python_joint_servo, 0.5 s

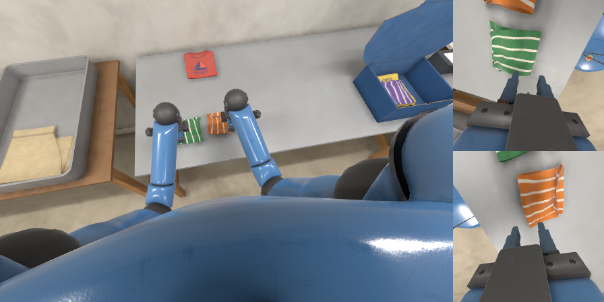R joints -14 9 109 -3 -106 -72, 505 -119 902, 22 0 -98, 97 -8 22, 40. L joints -17 8 110 -4 -107 -77, 497 104 902, 21 0 -98, -98 4 -21, 40. Torso joints 692. Base. Camera 88 -12 1594, 39 -8 -92, -20 -98 0
right.servo_j([-0.252, 0.152, 1.910, -0.058, -1.850, -1.261])
right.gripper.move(0.040)
left.servo_j([-0.296, 0.145, 1.919, -0.068, -1.861, -1.339])
left.gripper.move(0.040)
torso.move(0.692)
base.move(0.000, 0.000, 0.000)

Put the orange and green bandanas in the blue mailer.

right.servo_j([-0.309, 0.239, 1.653, -0.045, -1.767, -1.176])
left.servo_j([-0.329, 0.192, 1.719, -0.043, -1.782, -1.311])
